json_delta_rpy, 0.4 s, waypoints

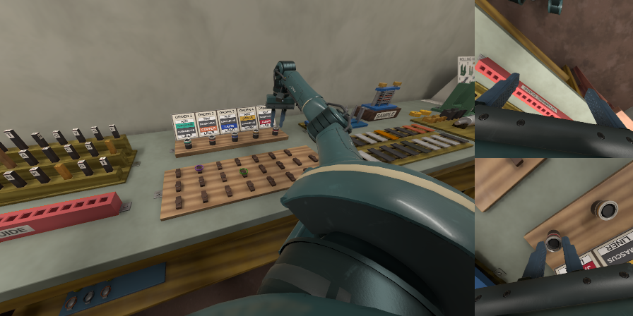R 407 -670 53, 0 1 -100, 78 63 1, 27. L 427 196 207, 0 0 -100, 0 100 0, 110. Base. Head -48 35. Camera 89 -65 332, 55 -60 -57, -74 -67 0

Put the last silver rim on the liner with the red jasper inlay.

{"right": {"position": {"x": 1.5, "y": -3.2, "z": -1.6}, "rotation": {"roll": -0.7, "pitch": -0.2, "yaw": 0.0}, "grip": 0.23}, "left": {"position": {"x": -0.1, "y": 0.0, "z": 0.0}}, "base": {"forward": 0.1, "left": 0.1, "turn_left": 0.0}}
